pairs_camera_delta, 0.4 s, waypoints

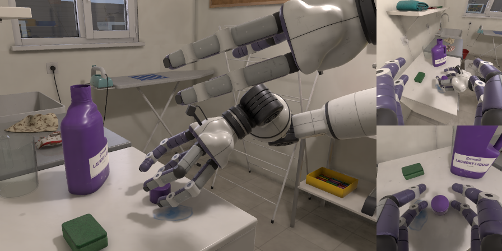R -83 145 795, -81 59 -1, -23 -30 93, 75, tips 29 -50 235, 29 50 235, -29 50 235, -29 -50 235. L 57 -102 565, -76 20 62, 57 -25 78, 202, tips 29 114 234, 29 -114 234, -29 -114 234, -29 114 234. Camera 1284, 0 -95 -31

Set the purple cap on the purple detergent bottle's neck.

R: position x=+2 y=-4 z=+1 rotation rx=-0.1 ry=-0.1 rz=+0.2 grip=-21 thumb thumb_x=+0 thumb_y=+13 thumb_z=+0 index index_x=+0 index_y=-12 index_z=+0 middle middle_x=+0 middle_y=-12 middle_z=+0 ring ring_x=+0 ring_y=+12 ring_z=+0 | L: position x=+0 y=-1 z=+0 rotation rx=+0.0 ry=+0.1 rz=+0.0 thumb thumb_x=+0 thumb_y=+0 thumb_z=+0 index index_x=+0 index_y=+0 index_z=+0 middle middle_x=+0 middle_y=+0 middle_z=+0 ring ring_x=+0 ring_y=+0 ring_z=+0
